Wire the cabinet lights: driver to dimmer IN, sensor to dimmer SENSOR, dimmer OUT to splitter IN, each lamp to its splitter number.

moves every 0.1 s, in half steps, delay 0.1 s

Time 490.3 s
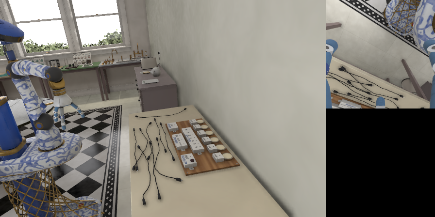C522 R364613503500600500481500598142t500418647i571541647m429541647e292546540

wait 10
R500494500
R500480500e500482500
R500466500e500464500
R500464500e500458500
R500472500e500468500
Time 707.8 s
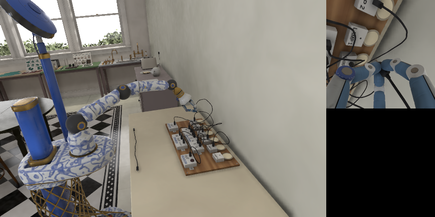C522 R545654591561580503579439507005t500492645i511503645m488504645e429599567

R504592496m517497491
R500566498
R498538500
Rm517498491
hold
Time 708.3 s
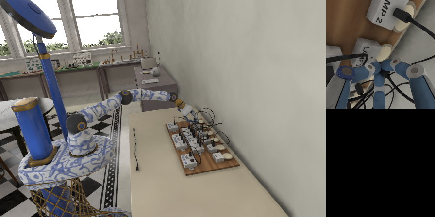C522 R546672591561579503579439506005t500492645i511503645m488504645e430609568

Ri483498491
hold
hold
hold
hold
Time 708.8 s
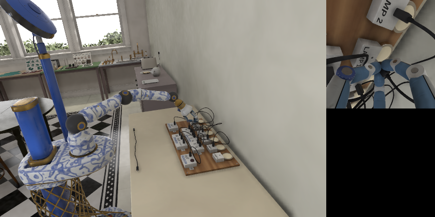C522 R546672591561579504579439506005t500492645i511504645m489504645e430609568

Ri482498491
hold
hold
hold
R507510492504498500500
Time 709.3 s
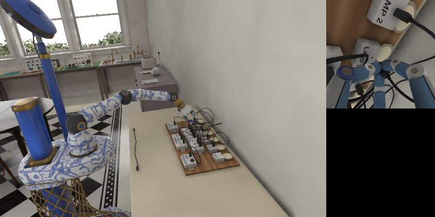C522 R546672591561579504579439506005t500492645i511504645m488504645e430609568

R509520487506498502500i482497491
R509520487
R507512492
R502512498t500506497i486495493m514495494
R502514498
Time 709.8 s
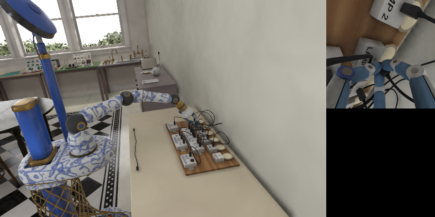C522 R548676589560580506579439506005t500492644i511504645m488504645e432610566

R500510500m514495493
R500504500
Rm514494492
hold
Rt500506496i483493491m516493491
